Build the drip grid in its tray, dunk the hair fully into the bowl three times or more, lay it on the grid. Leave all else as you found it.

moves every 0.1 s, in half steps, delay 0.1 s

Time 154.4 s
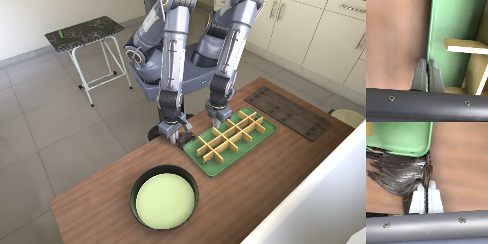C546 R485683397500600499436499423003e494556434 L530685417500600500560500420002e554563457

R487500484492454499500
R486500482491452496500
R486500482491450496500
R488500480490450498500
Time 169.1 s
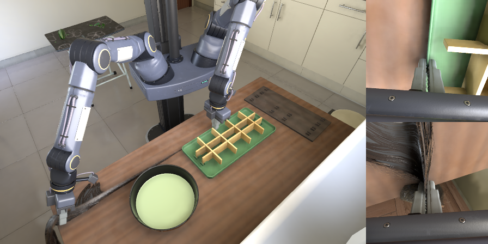C546 R396684316479586454558473423001e429583399 L529685416499600499560500420002e554563457

hold
hold
hold
R504494506498500499500
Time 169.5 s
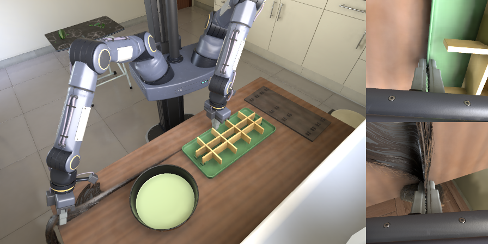C546 R396684316479586454558473423001e429583399 L529685416499600499560500420002e554563457

R521492517500500494500
R543488532505498487500
R560488545509496482500
R568486552510494480500
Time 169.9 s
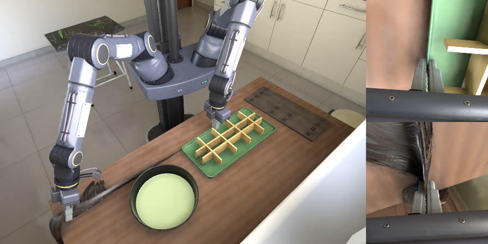C546 R402684320485588456558472424001e428579401 L529685416499600499560500420002e554563457

R572488553510494480500e484466526
R573488554509494482500
R573490556509496482500
R579490561508496484500
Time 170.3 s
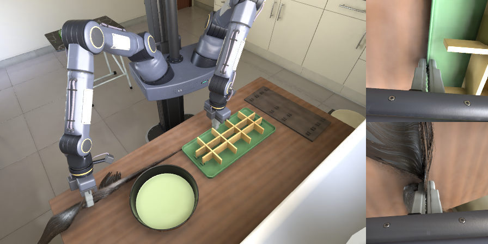C546 R417682331500593462558470424001e426571407 L529685416499600499560500420002e554563457

R582492564507498488500
R588494566504498489500
R588496566504498489500
R589498569504498489500
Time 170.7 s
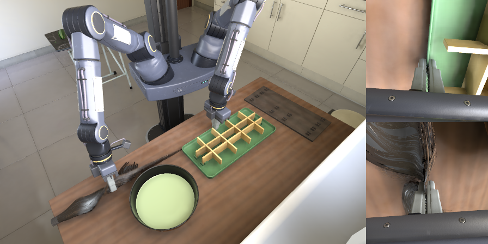C546 R435681344510594467558468425001e428564411 L529685416499600499560500420002e554563457

R591498570506498490500
R593496570510498491500
R591496570513498494500
R590498571520498499500
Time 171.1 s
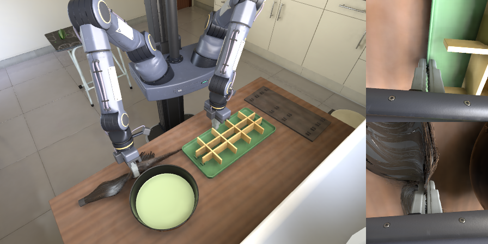C546 R453681358517594472557467425001e434559414 L529685416499600499560500420002e554563457

R588498573526498504500
R577498562528498506500
R562500552528500506500
R547502540526500506500
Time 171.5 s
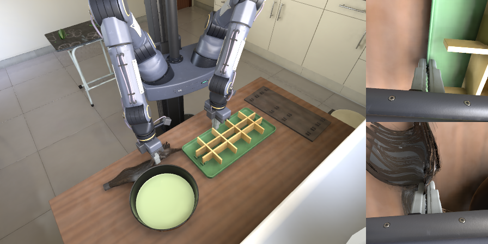C546 R471681372516598488559481422001e449555415 L529685417499600499560500420002e554563457

R540502535522500504500e533512491
R534502528518500505500e524512492
R526500523514500503500e520510493
R518498515508498501500e513506494
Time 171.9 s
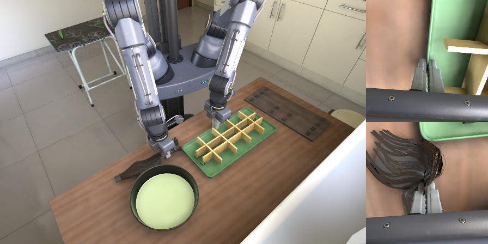C546 R479682378512599504559496420001e457557414 L530685417499600499560500420002e554563457

Re504504495
R503500503500500500500
hold
R502498501
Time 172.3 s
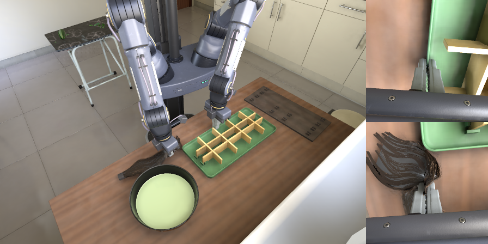C546 R481682380511599508560500420001e459557414 L530685417499600499560500420002e554563457

hold
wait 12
R499496497499498504500
R496496494495496507500
R493496491492494510500
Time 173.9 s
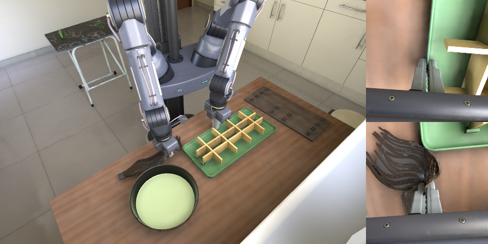C546 R481682380510599508561500420001e459557414 L530685417499600499560500420002e554563457

R491496490491494512500
R492496488490492513500
R491496486489492513500
R492496486489490511500
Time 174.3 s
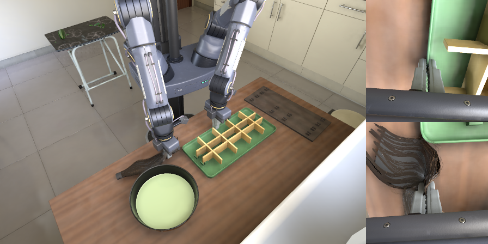C546 R479682377502600502565501424001e464557415 L530685417499600499560500420002e554563457

R499496487491486512500
R506496485494480510500
R512498485496474509500
R516498487498470510500
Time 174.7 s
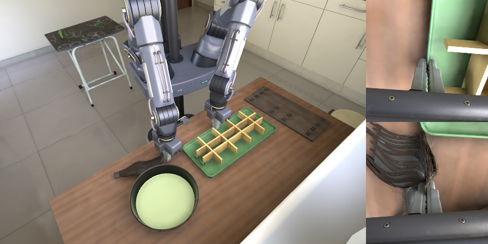C546 R479682374494600496572502431001e470557417 L530685417499600499560500420002e554563457

R520498486498468510500
R520498486499470508500
R520498486499470508500
R520498486497470507500
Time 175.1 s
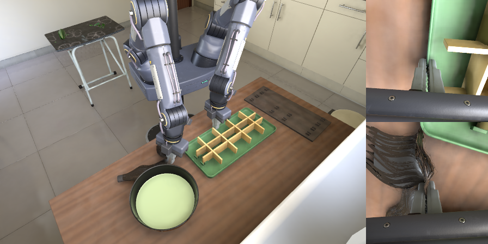C546 R483682371488599493585507448001e474559417 L530685417499600499560500420002e554563457

R524498488497468507500
R526496489500468506500
R527496491502466505500
R526498493502468505500
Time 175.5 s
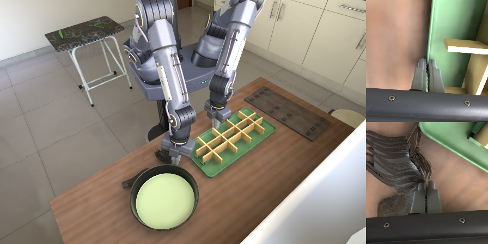C546 R488682368485598489595512472001e478561416 L530685417499600499560500420002e554563457

R527498496502466505500
R529496496503468503500
R528496494505468504500
R531498493504466506500
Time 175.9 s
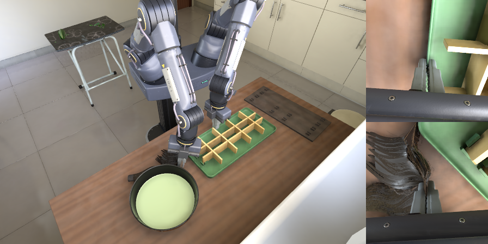C546 R492682366484598488599515493001e479562416 L530685417499600499560500420002e554563457

R531496491502466505500
R535494488503468503500
R537492482505468504500
R535494481505470504500
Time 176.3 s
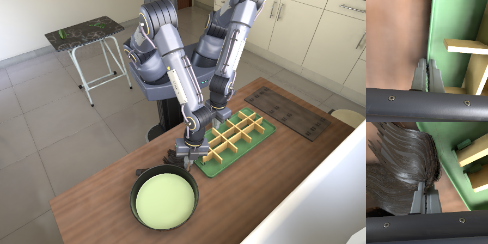C546 R499681364484598487597518517001e480564414 L530685417499600499560500420002e554563457

R527494485503476503500
R514496491501486503500
hold
hold
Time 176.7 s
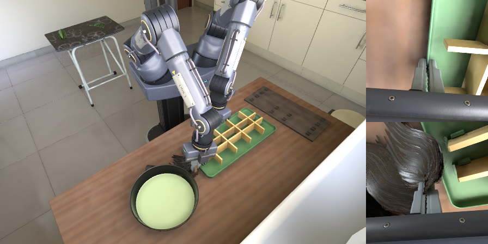C546 R505681360483598488592520534001e481567412 L530685417499600499560500420002e554563457

hold
hold
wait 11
R501482503501500498500
R499462504502502494500
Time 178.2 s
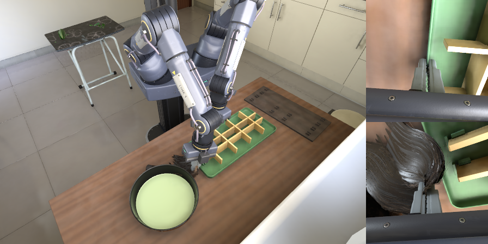C546 R504681360483598488592520534001e481567412 L530685417499600499560500420002e554563457

R493444506505506491500
R486436509506512490500
R471442514507520488500
R456454519507528488500
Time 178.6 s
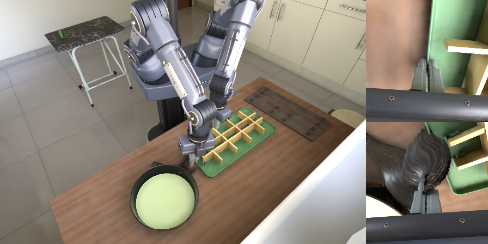C546 R503669362490599492595512529001e474561414 L530685417499600499560500420002e554563457

R446462524507532488500
R444472528507534488500
R444482534506536490500
R445494543503536493500
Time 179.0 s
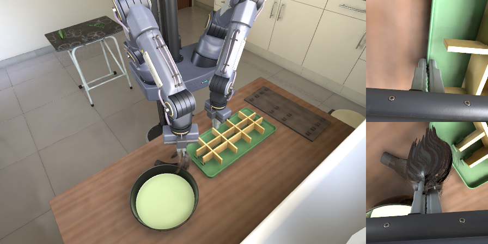C546 R491663367498600499600502506001e462554418 L530685417499600499560500420002e554563457

R449502549501536498500
R448508551500536500500
R452512552500536500500
R455512551500534500500
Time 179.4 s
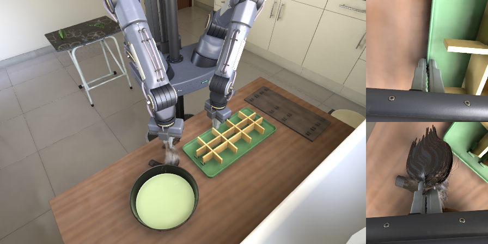C546 R480664376500600500598500480001e455548423 L530685417499600499560500420002e554563457

R461510545500528500500
R470506533500520500500
R483502521500512500500
hold
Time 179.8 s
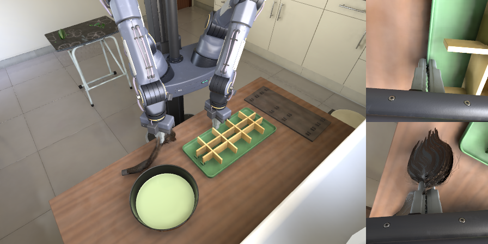C546 R473666385501600500592499462001e452545428 L530685417499600499560500420002e554563457

hold
hold
hold
R500510500499504502500 L503502503501500498521
R501524496499506502500 L503500503
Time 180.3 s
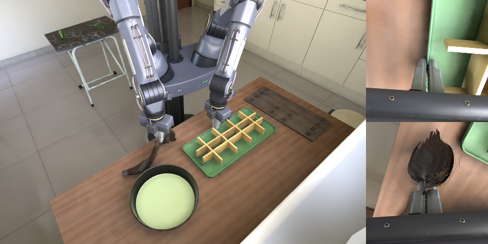C546 R472666385501600500592499461001e452545428 L530685417499600499560500420002e554563457

R501538492500508500500 L503488503
R499548491500512500500 L501466503
R500554489500512500500 L500436500
R500554489500512500500 L503412499
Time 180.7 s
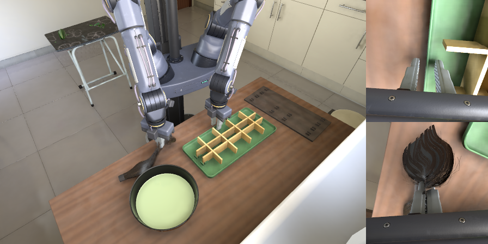C546 R472675383500600500589500454001e457551420 L530681417500600500560500420023e555559461

R499544491498510499500 L505400498
R500532496498508499539 L506394496
R500514500 L507396492
L507398492
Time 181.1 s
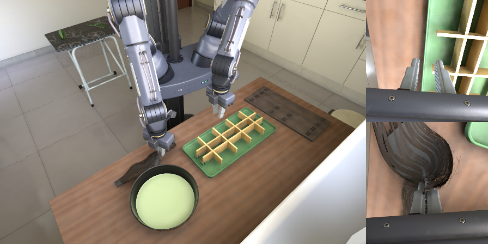C546 R472684381500600500586500449001e460556415 L531662416500600499560499420023e558552469

R499484502 L508398490
R499464502500500500540 L507404492
R496434499500492500536e471466536 L507426494
R490416498500478500500e457460545 L503452497
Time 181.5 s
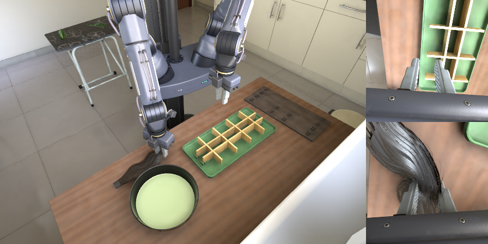C546 R472679381500600500586500449041e457552419 L533639414500600499560500420023e560545480

R479426492500452500500e448468536 L500476500
R466446487500428500500
R460464482500416500500
R460470482500414500500
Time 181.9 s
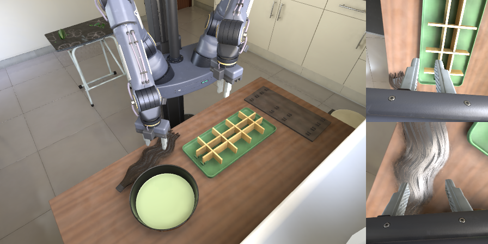C546 R468666379500600500598500478056e448547425 L533635413500600500560500420023e560545481

R460476482499414502500
R459480480499412502500
R456490476500412500500
R453500471500412500500
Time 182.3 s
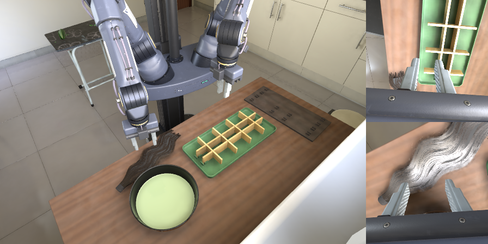C546 R458661374500600500588500547056e437547426 L533635413500600500560500420023e560545480

R451508466500412500500
R453510467500414500500
R451510466500414500500
R453512467499414502500
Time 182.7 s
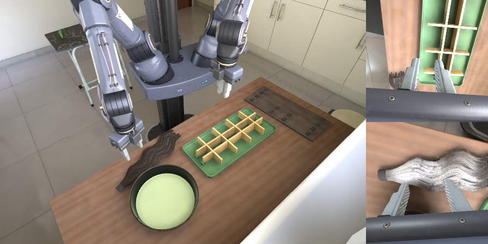C546 R449662367500600500550500587056e431551423 L533635413500600500560500420023e560545480

R461520472499416502500
R473526481498420499500
R487526490498436499500
R496520499500458500500
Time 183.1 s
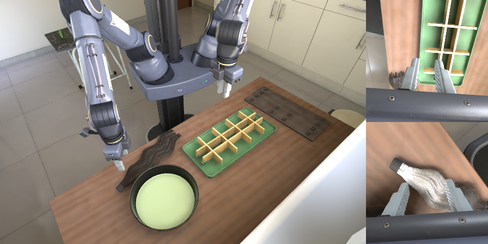C546 R441667361500600500491500600056e425557419 L533635413500600500560500420023e560545480

R501510503500480500500
hold
hold
hold
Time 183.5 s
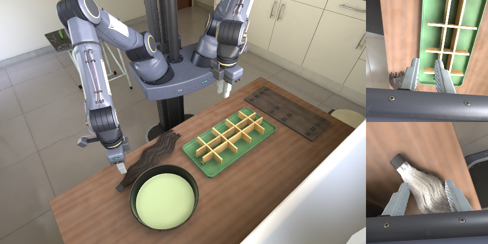C546 R440670361500600500472500596056e424559417 L533635413500600500560500420023e560545481

hold
hold
L505500504
hold
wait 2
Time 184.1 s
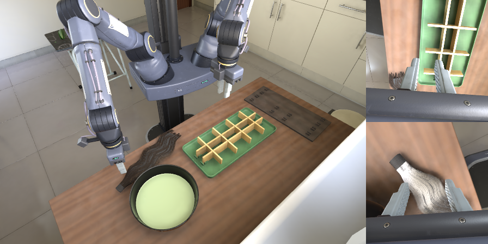C546 R440670361500600500472500596056e424559417 L533635413500600500560500420023e560545481

R504504495496488499500
R505510487491474496500
R508518475487454490500
R512526468484440485500
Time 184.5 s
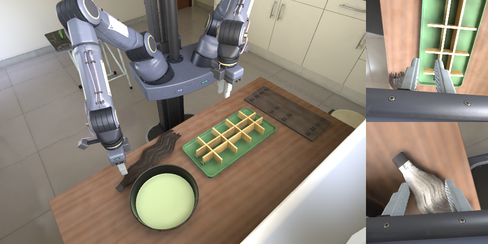C546 R440671359501600497464503593056e423560417 L533635413500600500560500420023e560545481

R510540468484442485500
R511550472486450486500
R508550486493470491500
R504542495497488497460
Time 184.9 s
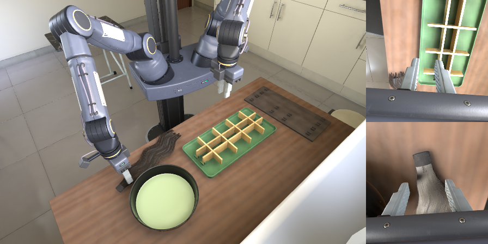C546 R443679352514599490431517571056e415569413 L533635413500600500560500420023e560545481

R502524501498498499460
R499510502498500499460
R502508501498500499460
R505508498498500499461
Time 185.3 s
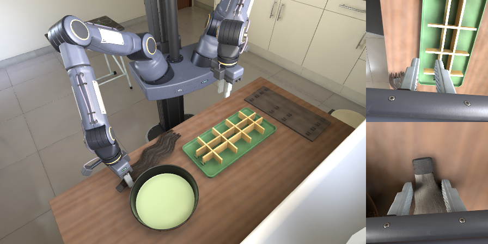C546 R442685352516598490428518567031e414573411 L533635414500600500560500420023e560545481

hold
hold
hold
hold
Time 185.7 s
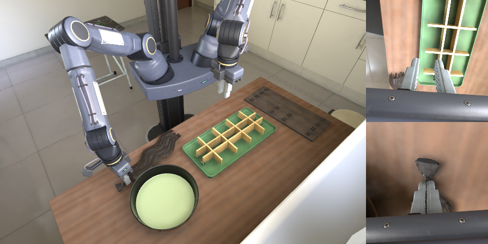C546 R443686352516598490428518567001e414573410 L533635413500600500560500420023e560545480

R504492501500502500500 L510498519500496500500
R506480502501504503500 L520498538500492500500
R505460504504508506500 L534498567500484500500
R502444505505510508500 L543498588500480500500
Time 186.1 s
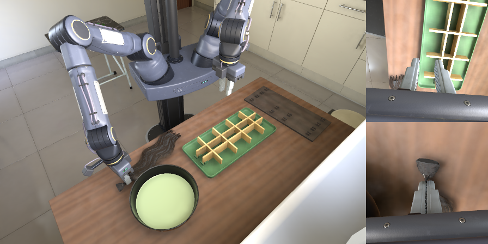C546 R443684352514599491429517568001e415572410 L536635418500600500563500423023e561544484

R502434505507516509500 L551498601500476500500
R503426508507524509500 L553500602500474500500
R506410507507538509500 L553500602500474500500
R505398508507548509500 L550500599500476500500
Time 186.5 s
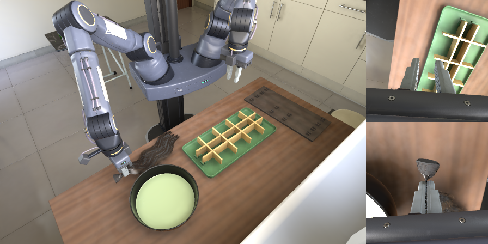C546 R444670353507600494439509578000e420564414 L546635438500600500576499435023e565538502

R505386508508558507500 L551498601502474501500
R506384511509564505500 L551498601502476501500
R507384509508572501500 L552500599500476500500
R509384510505582498500 L549500596500476500500
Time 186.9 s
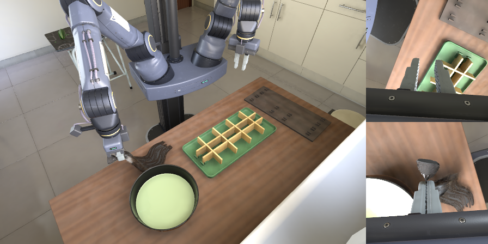C546 R445647354501600498477502597000e426554422 L557635459500600500586500450023e566536523

R509388510502588494500 L538500575500482500500
R509392510498588493500 L524500550503488499500
R508392507497590492500 L511500526503494499500
R508392507495590492500
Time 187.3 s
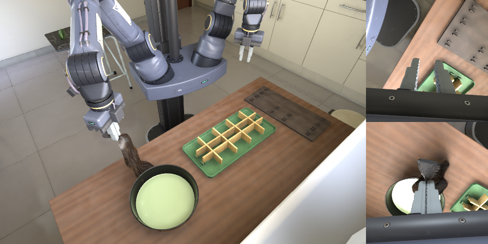C546 R447623356504600497539501592000e428547430 L564635473500600500592500461023e563537540

R508396507493590491500
R509398505492590488500
R515412499492586488500
R525422490492586488500
